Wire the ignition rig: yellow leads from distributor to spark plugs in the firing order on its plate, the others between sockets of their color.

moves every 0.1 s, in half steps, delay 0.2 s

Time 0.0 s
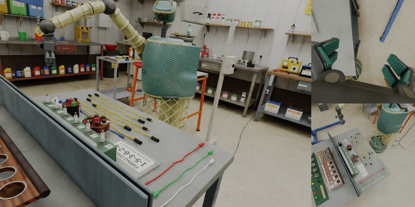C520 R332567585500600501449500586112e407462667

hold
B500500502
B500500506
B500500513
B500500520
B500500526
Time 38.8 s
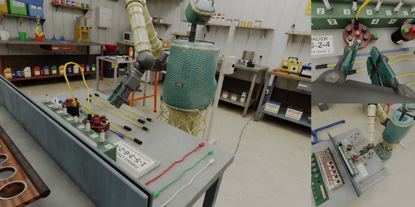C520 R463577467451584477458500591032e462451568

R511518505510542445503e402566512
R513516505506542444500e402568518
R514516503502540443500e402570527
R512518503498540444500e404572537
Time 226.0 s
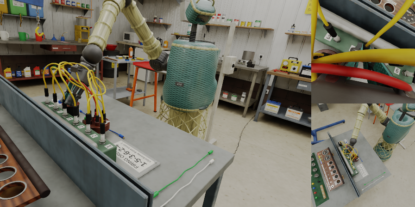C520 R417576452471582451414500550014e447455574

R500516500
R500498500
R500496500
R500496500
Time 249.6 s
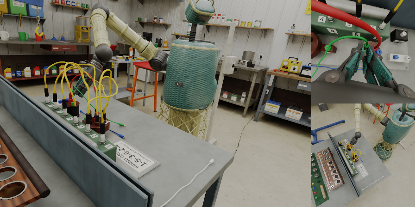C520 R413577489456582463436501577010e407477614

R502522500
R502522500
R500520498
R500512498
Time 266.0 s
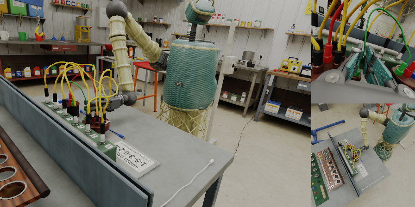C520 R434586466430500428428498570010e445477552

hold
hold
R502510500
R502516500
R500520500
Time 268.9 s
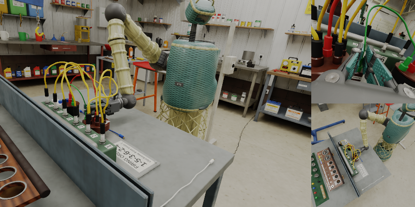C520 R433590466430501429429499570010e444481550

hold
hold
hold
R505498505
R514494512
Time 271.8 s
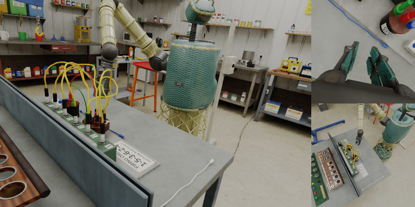C520 R434585511487597481405493531032e422458617

R463510515516438502500e457550522
R463510509513438505500e468542511
R465514501513436507500e472538503
R467518492509438506500
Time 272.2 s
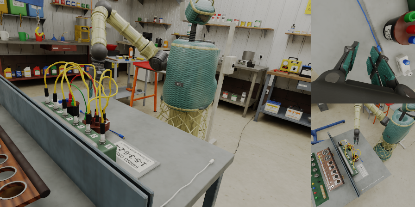C520 R425588515494599489401492485032e409471625

R470522482507440506500
R471526476505446505500
R472528474503454505500
R477526478501466504500e486526482
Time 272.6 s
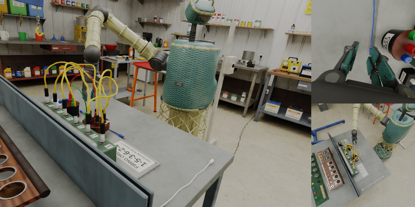C520 R417592513494600493419491442032e404479623

R483518485500480502500
R492510492500490502500
hold
hold
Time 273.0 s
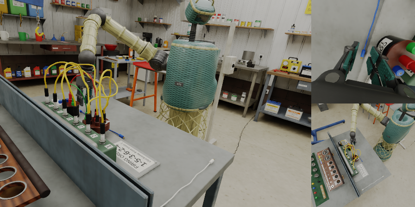C520 R412597509494600493434490425032e401485619

hold
hold
R499514498500498500487
R497526497500498500481
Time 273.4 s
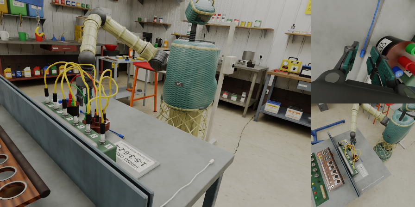C520 R413597508493599493435490425032e401485619

R497532497
R499532498498500500493
R500528498
R500522500500500500500e496514493
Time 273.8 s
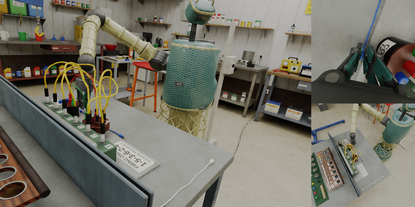C520 R412603508493599493436490424009e401486616

R500518498
R500514498
R500510500
hold
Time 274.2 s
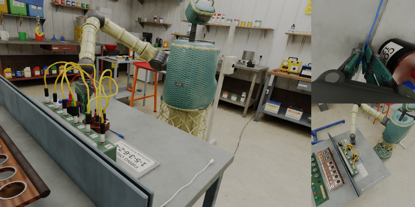C520 R412607507493599492436489424008e400488615

R498510508
R496510516
R494510525
R487510536
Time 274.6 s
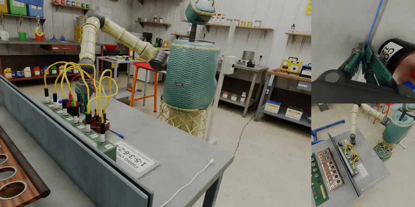C520 R412607508493599492436489424008e400488615

R483512543
R482510545
R483510549e486516548
R487502544e487516550
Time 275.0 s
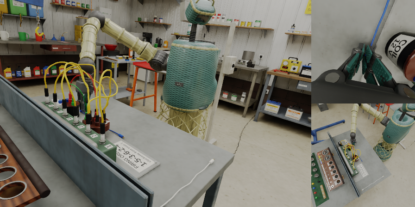C520 R409608515493599491436489424008e399489621

R489498543
R489496536
R491500527
R496498517502500500508
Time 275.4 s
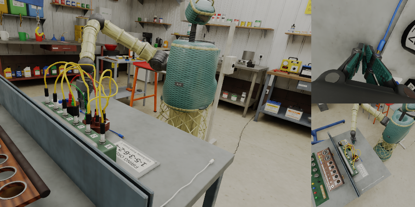C520 R406608524493599492436489424008e396492632

R499484510
R503468505500500500526
R503462503e501494519
R503466503e502496517
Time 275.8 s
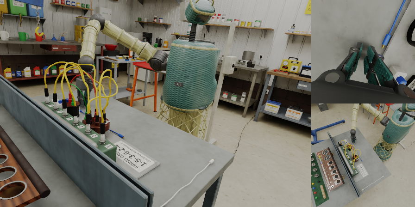C520 R405606528493599492436490424019e396492637

R502480500
hold
hold
hold
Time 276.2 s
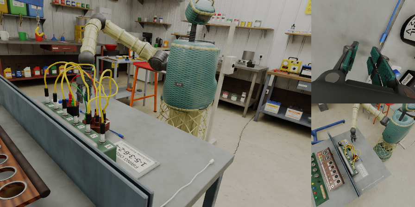C520 R406601528493599492436490424034e397491641

R507500487497500503500
R513500474492500506497
R521500460489498510500
R527502451486496513500e510482459
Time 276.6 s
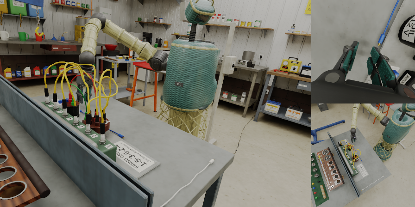C520 R406601527492599490436487424034e397490640

R528502445484498513500
R525500449482498512500
R521500460487498509500
R517500473490498506500
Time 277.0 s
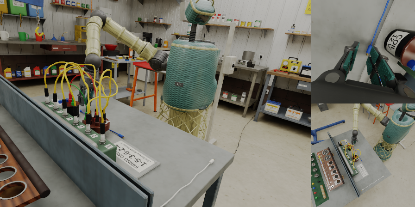C520 R411601516483597480439474425031e399486631

R507500487495500503497
hold
R500498500
hold
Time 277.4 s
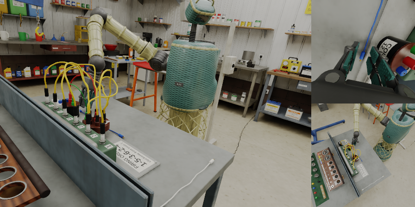C520 R414601511480595475440468426031e401483625

hold
hold
hold
hold
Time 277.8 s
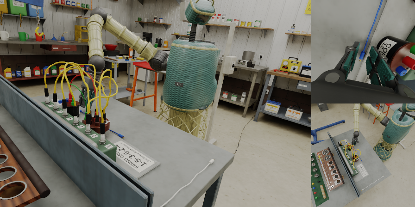C520 R414601511480595475440468426028e401483625

hold
hold
R500500500
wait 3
R492512498500504500491
R487524495500506500488e493512488
R487528493
R491524494500502502500
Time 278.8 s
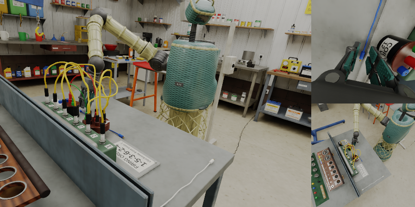C520 R413603511479595475439468427019e401484624

R497520497
R499514496
hold
R500506498
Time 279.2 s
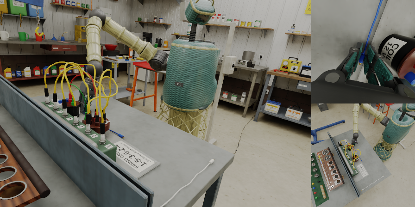C520 R411608510478595476438467428016e400486621

R500506498500500500494
hold
hold
hold
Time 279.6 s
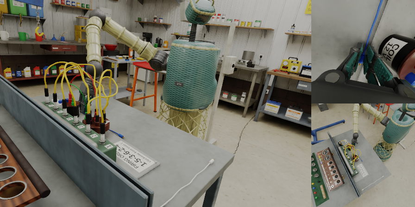C520 R411608509478594475438467428010e400486621

R502504500500500498497
hold
hold
R504502507500502500495
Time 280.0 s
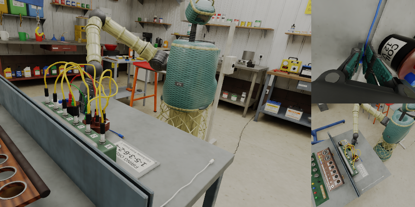C520 R411608509478594475438467428010e400486620

R509500515500504500500
R511498530500510500500e497500520
R510496542500516498510e496500530
R507496553502520499500e497496536
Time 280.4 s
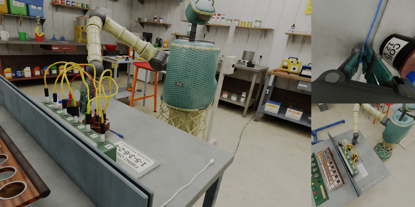C520 R412608511478594475437467430009e400486621

R505498561502522500496e498496539
R504498565502522500500e496500548
R502500556502518500500
R501500529500510500500
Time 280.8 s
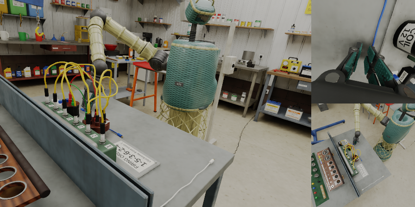C520 R413608523475594479427467440011e400485629

hold
hold
R498498539500510500500
R496496580502522500500e494512571
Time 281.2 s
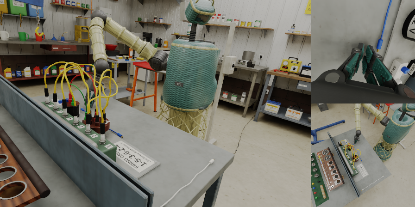C520 R413608529473594480423467445009e399486636

R495496592500524500500
R498500582500522500500
R498502572502520500500e501516568
R498502565502518500500e502516558
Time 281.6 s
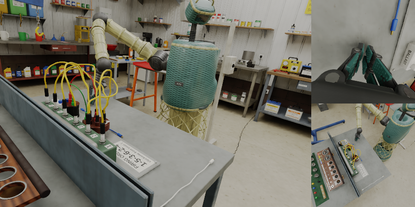C520 R412607544471594484416467457009e398488648

R496502548502514500500e502512542
R497502528502508500513e503504521
R499502510502504500500e501502504
R501500502
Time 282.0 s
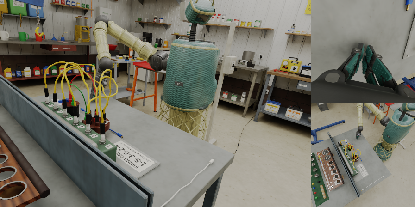C520 R412608556470594488412467466009e399492662

hold
hold
hold
R500492500
R500482500502500500504
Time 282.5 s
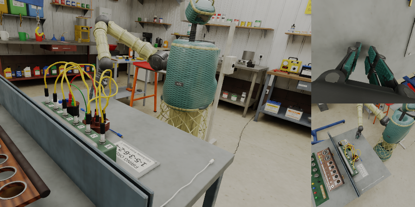C520 R412608557469594489411467467022e399492663

R501468496
R502458492506498500507e514472495
R500454484516494502500e518456463
R499458473526490503504
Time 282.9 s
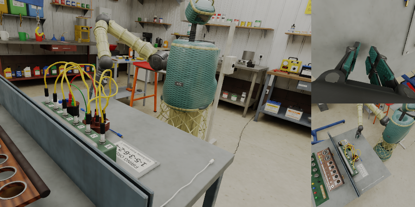C520 R412604557469595489411467467026e400489663

R499464456536486505500
R499468448544482507500
R500474442549480510500e545438334
R499478438550478515500e552452328
